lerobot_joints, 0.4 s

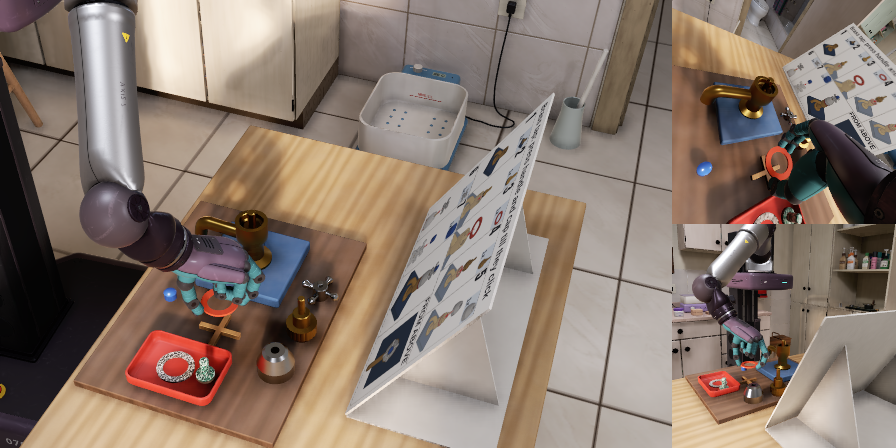R joints 34 81 -31 56 -101 -69 53, 533 -366 73, 0 -1 -100, 77 64 0, 45, tips 15 17 124, 24 77 125, 6 77 125, -10 42 58, -22 41 53. Torso joints 863. Camera 860 -1102 946, -17 72 -68, 97 25 2
{"j1.pos": 34.0, "j2.pos": 80.9, "j3.pos": -31.4, "j4.pos": 56.1, "j5.pos": -101.3, "j6.pos": -69.3, "j7.pos": 53.4, "grip.pos": 47, "thumb_x.pos": 14.9, "thumb_y.pos": 17.2, "thumb_z.pos": 124.1, "index_x.pos": 24.0, "index_y.pos": 77.3, "index_z.pos": 125.3, "middle_x.pos": 6.4, "middle_y.pos": 76.6, "middle_z.pos": 125.4, "ring_x.pos": -9.7, "ring_y.pos": 41.6, "ring_z.pos": 57.9, "little_x.pos": -21.6, "little_y.pos": 40.8, "little_z.pos": 52.5, "t1.pos": 862.7}

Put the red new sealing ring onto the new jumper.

{"j1.pos": 24.2, "j2.pos": 66.7, "j3.pos": -32.6, "j4.pos": 74.8, "j5.pos": -101.2, "j6.pos": -67.5, "j7.pos": 52.2, "grip.pos": 31, "thumb_x.pos": 15.2, "thumb_y.pos": 24.2, "thumb_z.pos": 123.1, "index_x.pos": 23.0, "index_y.pos": 72.5, "index_z.pos": 124.4, "middle_x.pos": 6.4, "middle_y.pos": 73.5, "middle_z.pos": 124.2, "ring_x.pos": -9.7, "ring_y.pos": 41.3, "ring_z.pos": 58.1, "little_x.pos": -21.3, "little_y.pos": 40.9, "little_z.pos": 52.5, "t1.pos": 862.6}
